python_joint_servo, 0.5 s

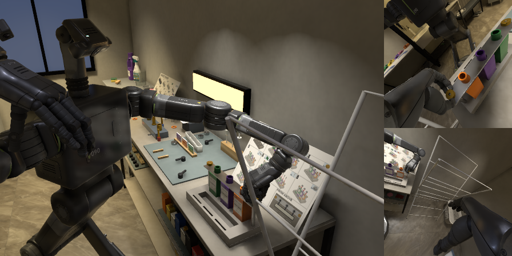R joints 107 67 -39 103 -75 115 -162, 323 -344 548, 0 0 -100, 89 45 0, 96, tips 15 -12 123, 21 106 124, 4 106 125, -13 107 122, -28 104 102. L joints 84 21 -88 40 116 -108 -124, 519 199 156, -3 1 -100, 84 55 -2, 18, tips 15 -29 124, 24 -63 126, 6 -62 125, -10 -43 56, -22 -42 51. Torso joints 307. Base. Camera 713 -606 736, -43 82 -37, 89 46 -2
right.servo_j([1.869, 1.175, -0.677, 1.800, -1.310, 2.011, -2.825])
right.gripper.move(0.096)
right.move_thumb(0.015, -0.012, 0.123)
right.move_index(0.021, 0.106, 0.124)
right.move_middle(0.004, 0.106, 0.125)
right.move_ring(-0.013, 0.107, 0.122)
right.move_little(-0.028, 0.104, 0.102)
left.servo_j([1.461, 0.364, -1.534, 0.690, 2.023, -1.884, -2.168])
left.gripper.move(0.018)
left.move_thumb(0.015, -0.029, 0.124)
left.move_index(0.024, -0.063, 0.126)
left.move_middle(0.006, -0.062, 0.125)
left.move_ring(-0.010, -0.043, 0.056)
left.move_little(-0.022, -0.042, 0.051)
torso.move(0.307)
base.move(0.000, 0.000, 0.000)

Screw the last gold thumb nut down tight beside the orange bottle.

right.servo_j([1.869, 1.176, -0.676, 1.800, -1.309, 2.011, -2.824])
left.servo_j([1.470, 0.319, -1.554, 0.652, 1.970, -1.944, -2.291])
left.gripper.move(0.026)
left.move_thumb(0.016, -0.026, 0.123)
left.move_index(0.024, -0.067, 0.125)
left.move_middle(0.006, -0.066, 0.125)
left.move_little(-0.021, -0.042, 0.051)
